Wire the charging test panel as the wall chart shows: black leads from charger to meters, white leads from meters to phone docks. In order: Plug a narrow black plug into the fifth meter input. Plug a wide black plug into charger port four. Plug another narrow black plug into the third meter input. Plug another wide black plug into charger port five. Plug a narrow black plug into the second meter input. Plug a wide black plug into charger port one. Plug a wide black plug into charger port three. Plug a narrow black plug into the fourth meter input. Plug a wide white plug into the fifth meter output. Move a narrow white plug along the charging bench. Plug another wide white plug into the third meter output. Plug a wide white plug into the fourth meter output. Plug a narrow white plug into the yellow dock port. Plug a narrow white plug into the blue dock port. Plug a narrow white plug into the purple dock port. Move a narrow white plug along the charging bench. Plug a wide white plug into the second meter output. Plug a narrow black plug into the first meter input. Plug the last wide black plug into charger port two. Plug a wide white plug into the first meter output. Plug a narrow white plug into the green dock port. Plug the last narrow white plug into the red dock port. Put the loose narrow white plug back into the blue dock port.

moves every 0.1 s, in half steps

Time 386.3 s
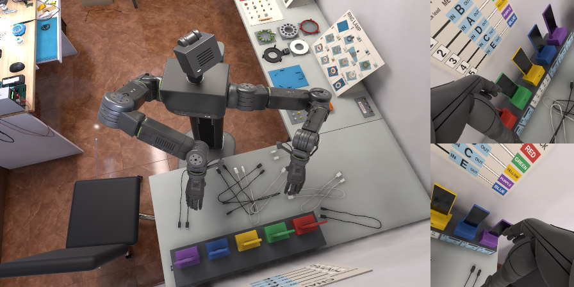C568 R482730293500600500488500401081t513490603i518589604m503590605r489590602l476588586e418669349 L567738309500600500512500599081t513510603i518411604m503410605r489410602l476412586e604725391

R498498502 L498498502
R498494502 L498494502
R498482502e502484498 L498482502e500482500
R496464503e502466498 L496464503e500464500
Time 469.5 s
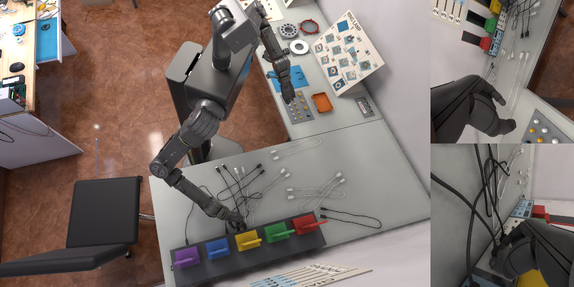C568 R523819269519571432595505531011t516524603i512558606m505537554r492536548l482535544e439754330 L593783430543590501498500600016t513481605i513441605m505464562r492466555l482467550e545722516

Rm500498506r500498505l500499503
Rt497497501m500500505r500499503l500499502
Rm500500504r500500502l500500501
Rm500501503r500500502l500500501
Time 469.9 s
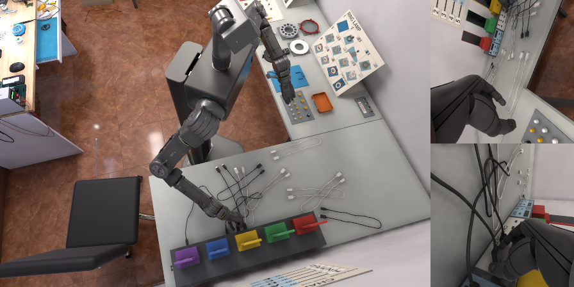C568 R523819269519571432595505531015t513520605i513559605m506536561r492534552l482533547e439754330 L593783430543590501498500600016t513481605i513441605m505464562r492466555l482467550e545722516

R498490511r500499502l500500501
R496474529r500500502l500500501
R495462548500496500500r500500502l501499503e479498549
R499458559500486500500e469482528
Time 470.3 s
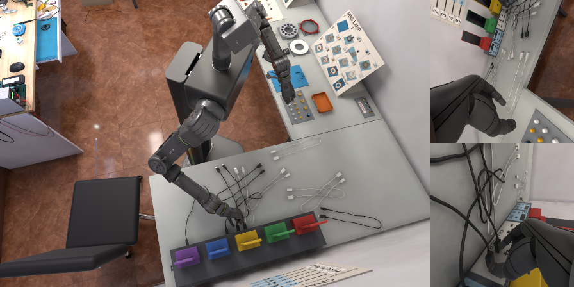C568 R522816273519571432595505532016t513519605i513559606m506537562r492533554l482533548e438754334 L593783429543590501498500600016t513481605i513441605m505464562r492466555l482467550e545722516

R509464566502470500500e461458477
R522476569504450499500e462430410
R533488575506438501500e478412358
R545496583506430501500e508406331
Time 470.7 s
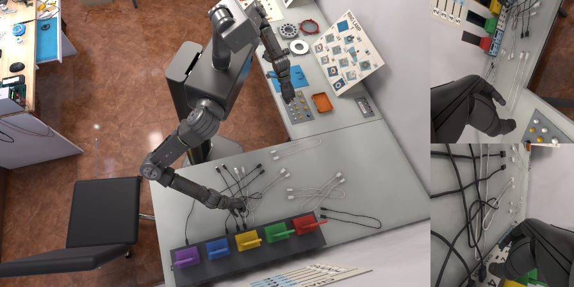C568 R527811287537572441582504557016t513519605i513559606m506537562r492533555l482532550e432745325 L593783430543590501498500600016t513481605i513441605m505464562r492466555l482467550e545722516

R545500585507430503500e539414333
R541500575507430505500e552438368
R535498566505430505500e551474417
R537496564505428503500e548506456
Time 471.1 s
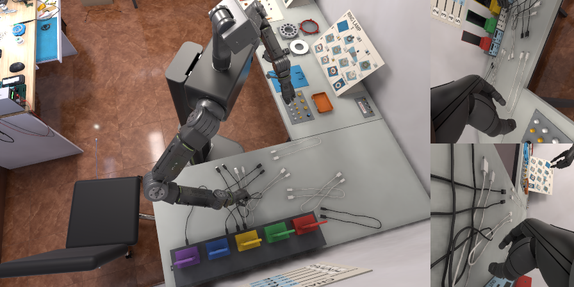C568 R535811301555575463552504585016t513520605i513559606m506537562r492533555l482532550e438734302 L593783429543590501498500600016t513481605i513441605m505464562r492466555l482467550e545722516

R542496567507428503500
R542496569505428503500
R544498567505428505500
R543498565503428506500
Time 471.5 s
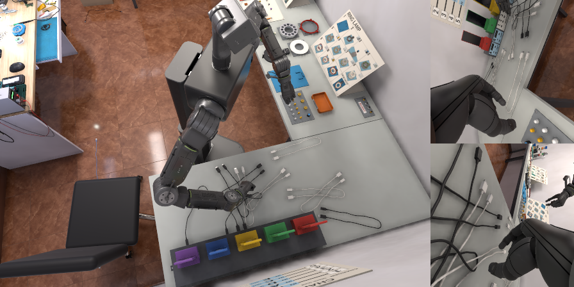C568 R542811313564576490513502599016t513520605i513559606m506537562r492533555l482532550e447739298 L593783430543590501498500600016t513481605i513441605m505464562r492466555l482467550e545722516

R545500565503430506500
R546500568501432506500
R552500578501434506500
R559502592501434506500
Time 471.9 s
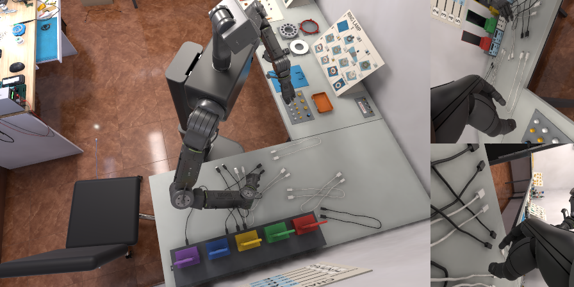C568 R549811325561578513478501598016t513520605i513559606m506537562r492533555l482532550e462747297 L593783429543590501498500600016t513481605i513441605m505464562r492466555l482467550e545722516

R561508594499436506500
R553522581499440506500e622538517
R535536554499448506500e610520509
R518548529499456504500e592506502
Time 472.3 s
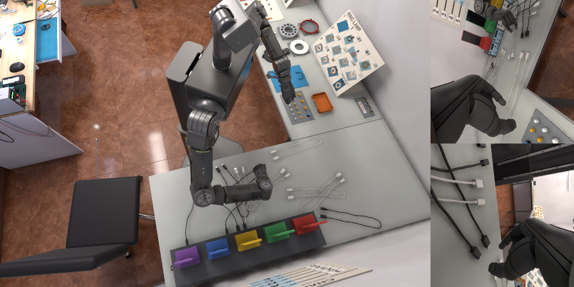C568 R558814339550580533445500584016t513520605i513559606m506537562r492533555l482532550e482754300 L593783430543590501498500600016t513481605i513441605m505464562r492466555l482467550e545722516

R506544509498468502500e565500501
R500528500
hold
hold
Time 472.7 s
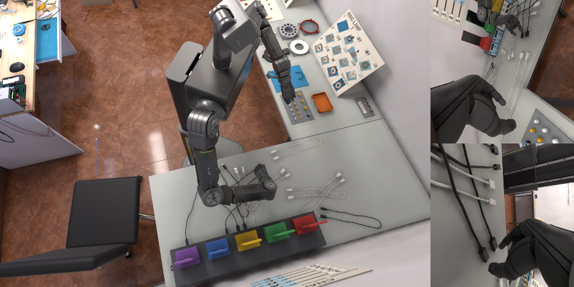C568 R559820341544581539434500575016t513519605i513559606m506537562r492533555l482532550e490754300 L593783430543590501498500600016t513481605i513441605m505464562r492466555l482467550e545722516

R498498500
hold
R500506500
R498522498e512498498
R497534496e516500499
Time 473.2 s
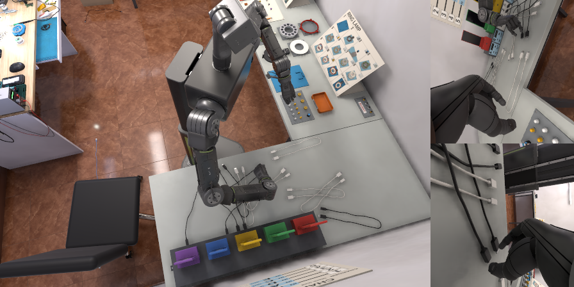C568 R559822341544581539434500575016t513520605i513559606m506537562r492533555l482532550e491754300 L593783430543590501498500600016t513481605i513441605m505464562r492466555l482467550e545722516

R497540496500502500500e517502505
R497534496e512506510
hold
hold
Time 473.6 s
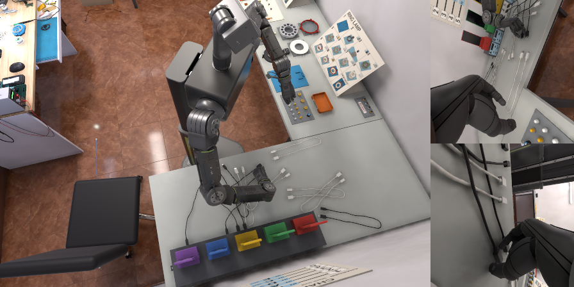C568 R559827340544581539435500576016t512520605i513559606m506537562r492533555l482532550e493755301 L593783430543590501498500600016t513481605i513441605m505464562r492466555l482467550e545722516

hold
R498500500t501504500i500496500
R498498500t501506500i500494500
hold
Rt501506500i501493500
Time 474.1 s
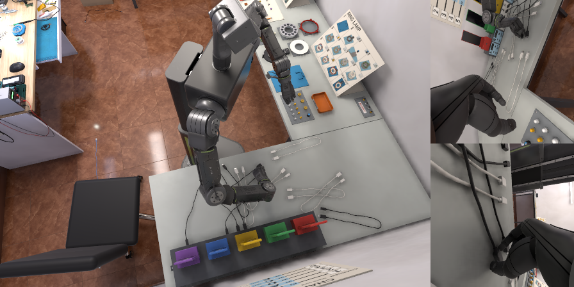C568 R559827340544581539435500576009t512524605i512555606m506537562r492533555l482532550e493755301 L593783430543590501498500600016t513481605i513441605m505464562r492466555l482467550e545722516

Rt501505500i501494500
Rt500505500i501494500
Rt500505500i501493500
Rt500503499i500495499
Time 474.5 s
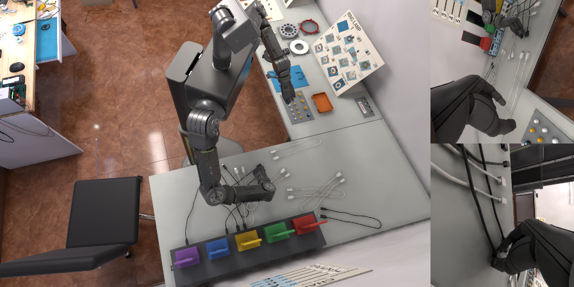C568 R559827340544581539435500576004t513527605i513551606m506537562r492533555l482532550e493755301 L593783430543590501498500600016t513481605i513441605m505464562r492466555l482467550e545722516

Rt501508497i501491496m500500499r500500499l500501499
Rt501512496i502488495m500500497r500500497l500500498
Rt501508497i501493497
Rt501506498i501495498m500500497l500500498
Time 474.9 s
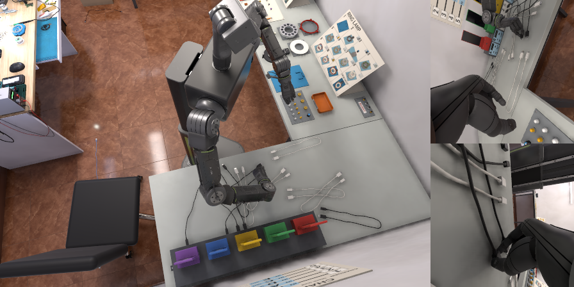C568 R559827340544581539435500576002t513528605i513549606m506537560r492534553l482533548e493755301 L593783430543590501498500600016t513481605i513441605m505464562r492466555l482467550e545722516

Rm500500497r500500498l500500498
hold
Rm500500498l500501498
R498498500
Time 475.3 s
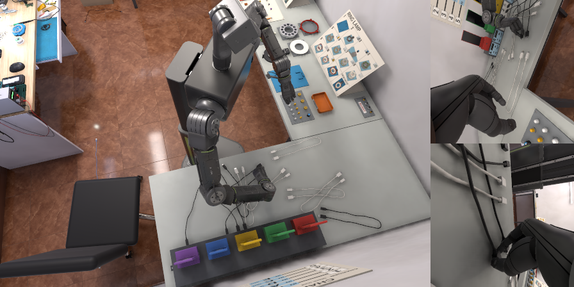C568 R559827340544581539435500576003t513528604i513549605m506537557r492533551l482533546e493755301 L593783430543590501498500600016t513481605i513441605m505464562r492466555l482467550e545722516

R496498501r499501499
hold
hold
hold
R498472498
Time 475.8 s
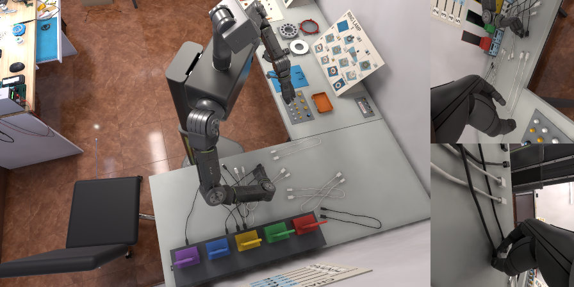C568 R559827340544581538435500576003t513528604i513549605m506537556r491534550l482534545e493755301 L593783430543590501498500600016t513481605i513441605m505464562r492466555l482467550e545722516

R499444496500502500500
R504414487500516500500
R506398480500532500500t501507498i501493498m500500499r500501499
R510384469502548500500t501509498i501491498m500500498l500501499
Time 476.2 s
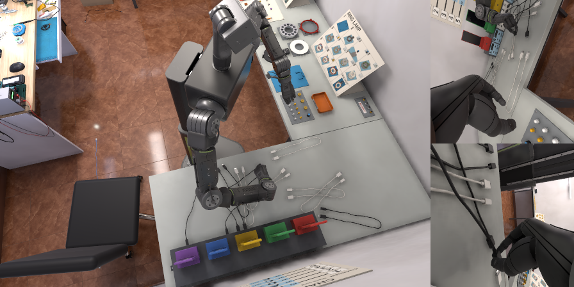C568 R559815339547581535440500580003t513528604i513549605m506537556r491534550l482534545e488751296 L593783430543590501498500600016t513481605i513441605m505464562r492466555l482467550e545722516

R513376463502558500500t501510497i502490497r500501498
R517384454502566500500t501511497i502489496m500500498l500501498
R521402449502570498500t501512496i502488495m500501498r500501498
R521430451502572498500t501513496i501487495
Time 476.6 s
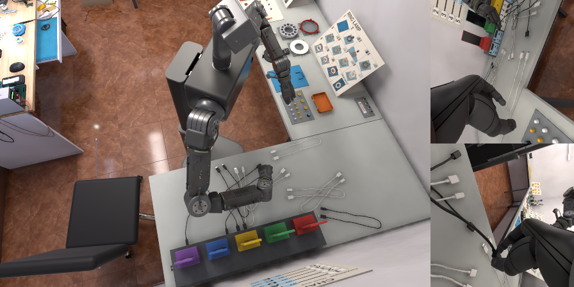C568 R563796331556581516473500596002t513528604i514549605m506537554r491535548l482535544e477741288 L593783429543590501498500600016t513481605i513441605m505464562r492466555l482467550e545722516

R518454458502570498500
R517472462500570500500i502488496e466466484
R517482462500570500500
R519490462500570498500
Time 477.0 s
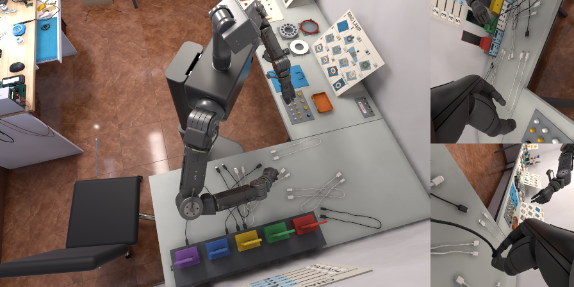C568 R566790324558581494509500600002t513528604i513549605m506538553r491536547l482535543e471735285 L593783429543590501498500600016t513481605i513441605m505464562r492466555l482467550e545722516

R521496461502570498500
R519502462502570498500
R521510461500570498500
R522520457500570498500
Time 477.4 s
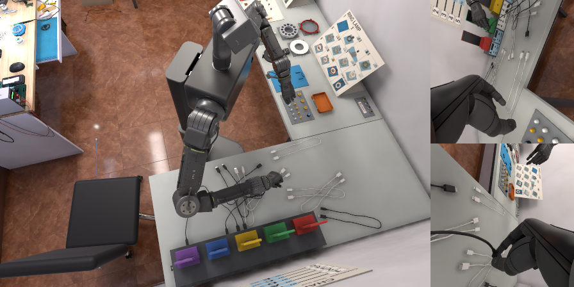C568 R570790316550581470552499585002t512529604i513549606m506538553r491536547l482535543e467739289 L593783429543590501498500600016t513481605i513441605m505464562r492466555l482467550e545722516

R523536451498570500500
R525564442500568500500
R527592438498564500500
R525604438498558500500
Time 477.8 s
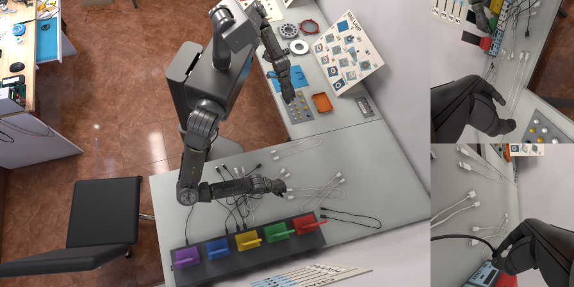C568 R574799306535581453581499559002t512529604i513549606m506538553r491536547l482535543e468754303 L593783430543590501498500600016t513481605i513441605m505464562r492466555l482467550e545722516

R521600443498550500500e538574599
R518580448498542500500
R515562450498534500500
R513546451500528502500
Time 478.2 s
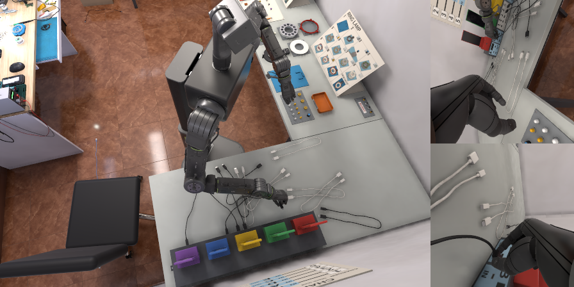C568 R577814296522581445593499536002t512529604i513549606m506538553r491536547l482535543e474765316 L593783430543590501498500600016t513481605i513441605m505464562r492466555l482467550e545722516

R509536453500524502500
R508524468500518502500
R503512485
hold
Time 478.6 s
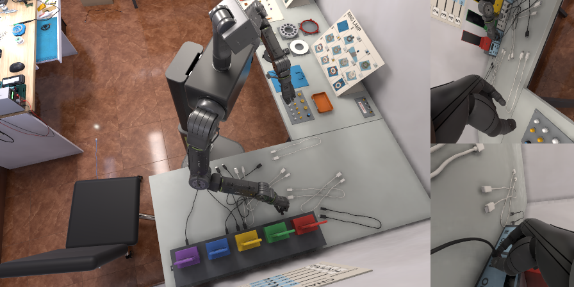C568 R579819290515581444597500525002t512529604i513549606m506538553r491536547l482535543e479767320 L593783429543590501498500600016t513481605i513441605m505464562r492466555l482467550e545722516

Rt502509497i501491497
Rt502505498i501494498
R498500498500500498500m500499501r500500501l501499501
R503500493501500496500m500499502
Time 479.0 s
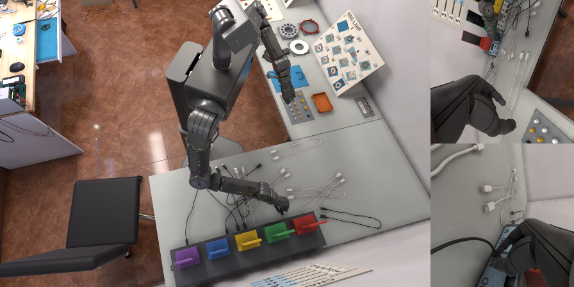C568 R579819289515581443597500525003t513527604i513549605m506538553r491536548l482535543e479767320 L593783430543590501498500600016t513481605i513441605m505464562r492466555l482467550e545722516

R506500489503500495500t501507498i501495498r500499502
R509502486
R508504488
R506504489
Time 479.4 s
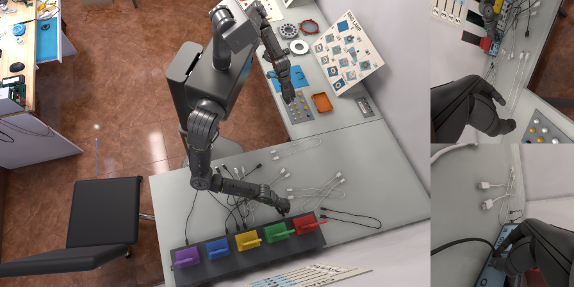C568 R581819288516582444597498525003t513528604i513549605m506537555r492535549l482534544e481766319 L593783430543590501498500600016t513481605i513441605m505464562r492466555l482467550e545722516

R504502491
R502500491
R501500494
hold
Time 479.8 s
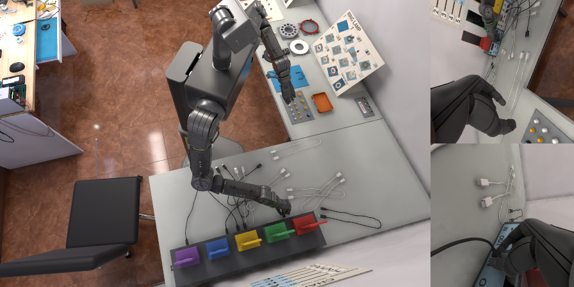C568 R581820286516582444597498525003t514528604i514549605m506537555r492535549l482534544e482766318 L593783430543590501498500600016t513481605i513441605m505464562r492466555l482467550e545722516

Rt500508498i501493498l500500501
Rt500509498i501492498r500501499
Rt500510497i501491497m500500499l500501499
Rt500511497i502489497r500501498
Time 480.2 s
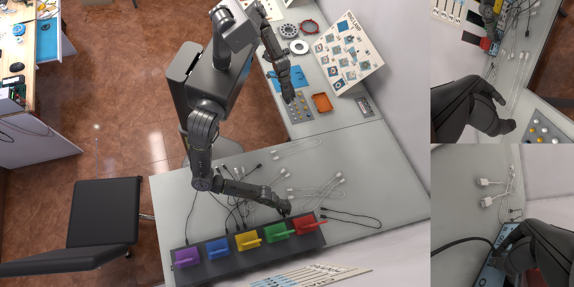C568 R581820286516582444597498525002t514528604i513549605m506537555r492536549l482534545e482766318 L593783430543590501498500600016t513481605i513441605m505464562r492466555l482467550e545722516

Rt500515495i502485494
Rt502525489i505475488
R497500496t503532483i506469481
Rt503532483m500501499
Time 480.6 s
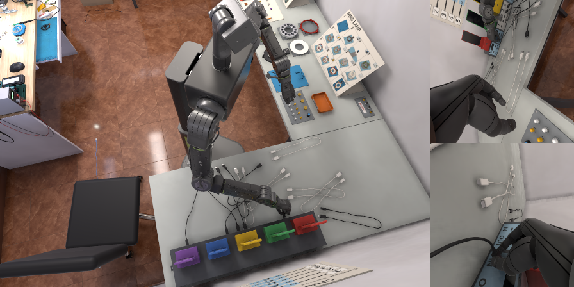C568 R582820286516582444597498525001t514529604i513548605m506537554r492536548l482535543e482766318 L593783430543590501498500600016t513481605i513441605m505464562r492466555l482467550e545722516

Ri507469481
R497500494r500500499
hold
R498500492498498502500
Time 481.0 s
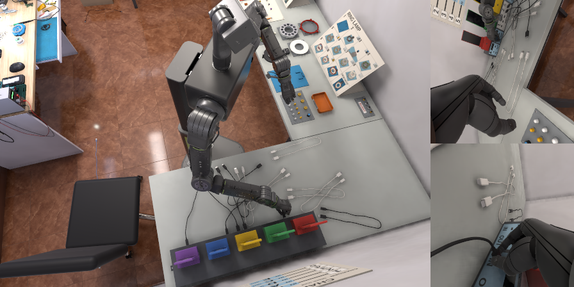C568 R581820286516582445597498525001t514530604i513548605m506538553r492536547l482535543e482766318 L593783430543590501498500600016t513481605i513441605m505464562r492466555l482467550e545722516

R498500490498496502500
R498500488498496502500
R497500486498496502500
R499500484498496502500
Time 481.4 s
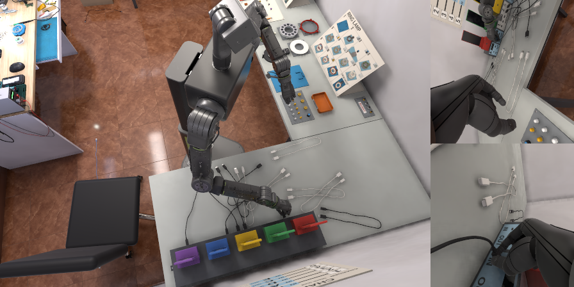C568 R581820286516581444596499527001t514530604i513548605m506538553r492536547l482535543e482765316 L593783430543590501498500600016t513481605i513441605m505464562r492466555l482467550e545722516

R499500482499496504500
R499500482499496504500
R499500482499496504500
hold
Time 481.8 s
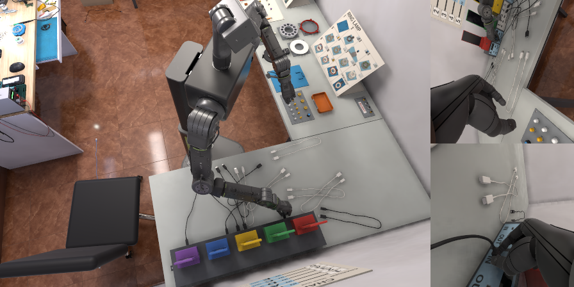C568 R582819285516582444595501530001t515530604i514549605m506538553r492536547l482535543e482764313 L593783430543590501498500600016t513481605i513441605m505464562r492466555l482467550e545722516

Rt501531484l500500499
hold
hold
R499502486
R499504484
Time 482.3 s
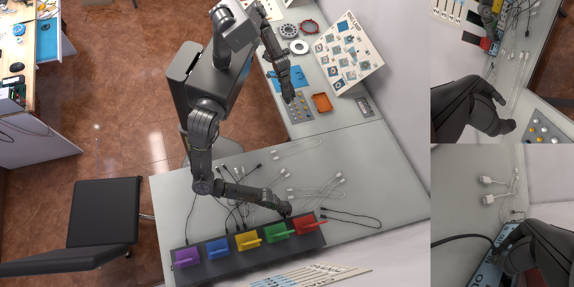C568 R582819284516582445595502530001t515530604i514549605m506538553r492536547l482535542e483763313 L593783430543590501498500600016t513481605i513441605m505464562r492466555l482467550e545722516

R500504482t499530484
R500502480
hold
Rt502531484
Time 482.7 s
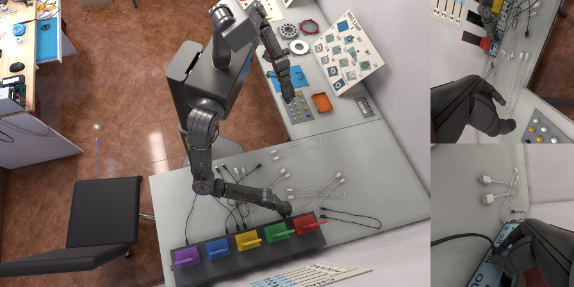C568 R582819284516582445595502530001t516530604i514549605m506538553r492536547l482535542e483763312 L593783430543590501498500600016t513481605i513441605m505464562r492466555l482467550e545722516

hold
hold
hold
R498502488
R497500494
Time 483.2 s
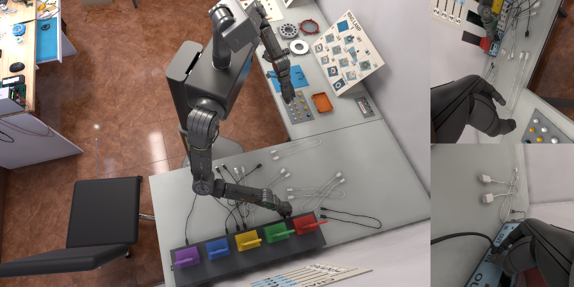C568 R582819284516582445595502530000t518531604i514549605m506538553r492536547l482535542e483763312 L593783430543590501498500600016t513481605i513441605m505464562r492466555l482467550e545722516

R498498500
R497498505
hold
R496498503
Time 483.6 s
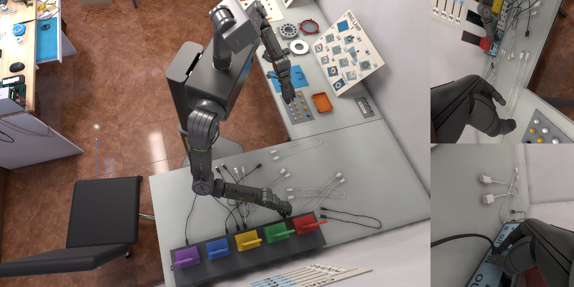C568 R582819284516582444595502530001t516530604i513549605m506538553r492536547l482535542e482764313 L593783429543590501498500600016t513481605i513441605m505464562r492466555l482467550e545722516

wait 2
Rt500517494i503482493
Rt501500500i500499500
Rt500499500i500501500
Rt500499500i500501500
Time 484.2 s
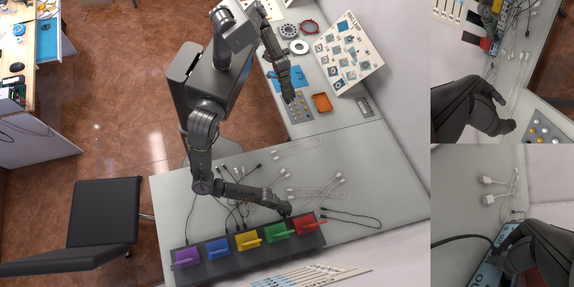C568 R582819285516581444595502530003t516529604i513551606m506538553r492536547l482535542e482764313 L593783429543590501498500600016t513481605i513441605m505464562r492466555l482467550e545722516

R498498500t500498499i500501499
Rt500498499i500502499
Rt499491500i500508499m500499503r500500502l500498502
Rt498493501r500499503l500498504
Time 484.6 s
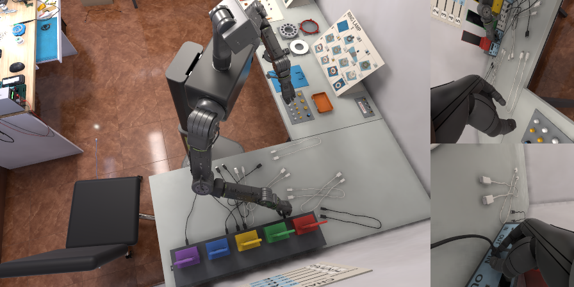C568 R582819285516581444595502530008t516526604i513554605m506538554r492536547l482535543e482764313 L593783430543590501498500600016t513481605i513441605m505464562r492466555l482467550e545722516

Rt498494501i500505500m500499506r500498506l500499503
Rt498498500m499499506l501499505
Rm499500505r500500503
Rm500500503r500500503
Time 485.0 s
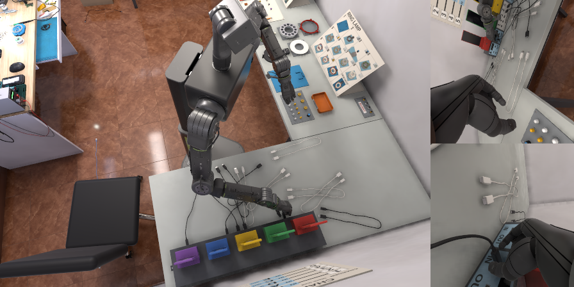C568 R582819285516581444595502530015t514520604i513559605m505536560r492534553l482532548e482764313 L593783430543590501498500600016t513481605i513441605m505464562r492466555l482467550e545722516

R496488509r500500502
R492468522m500500501l500500501
R485450538500494500500r500500501
R481442549500486498500
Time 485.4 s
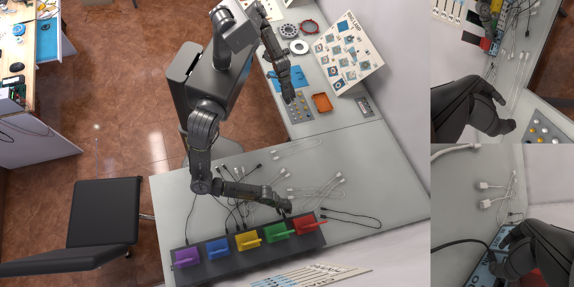C568 R581815288516581444595502531015t513520604i513559605m505536562r492534555l482532549e480764314 L593783430543590501498500600016t513481605i513441605m505464562r492466555l482467550e545722516

R474446556498472498500
R471450561497454496500
R465458570495440497500
R458464579495432497500
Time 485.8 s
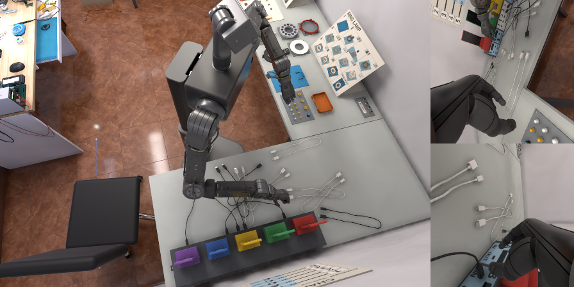C568 R577806298530580448586501551015t513520604i513559605m505536562r492534555l482532550e472758307 L593783430543590501498500600016t513481605i513441605m505464562r492466555l482467550e545722516

R457474582497430496500
R459482573497428496500
R464490564499428494500
R465496560499428494500
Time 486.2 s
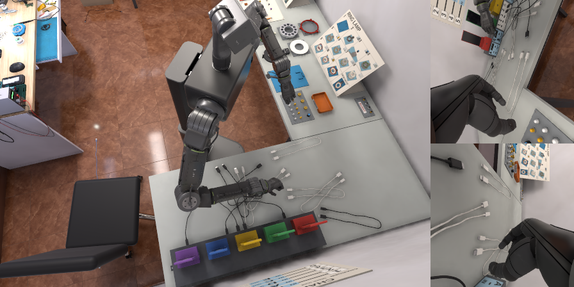C568 R571802312550578462558502581015t513520604i513559605m505536562r492534555l482532550e468745292 L593783430543590501498500600016t513481605i513441605m505464562r492466555l482467550e545722516

R464498558501430494500e539412429
R462500558499432496500
R464502556499432496500
R466504558501432494500
